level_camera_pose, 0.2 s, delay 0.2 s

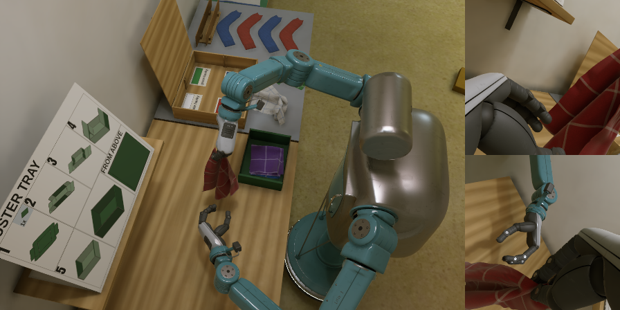R -42 889 545, -30 95 10, -9 7 -99, 0, tips 13 46 123, 22 50 125, 1 50 127. L -42 1051 426, 37 31 88, 92 0 -39, 33, tips 16 -23 124, 21 -71 125, 4 -71 125. Base. Camera 1256, 0 85 52, 100 0 0
R490722386470595510491507401000t500500500i500500500m500500500 L489763357537531588592500461033t500500500i500500500m500500500 B500500500

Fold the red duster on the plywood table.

Rt506524488i496480490m504487493 L491762361540530586591500458028t500495499i500503500m500502499
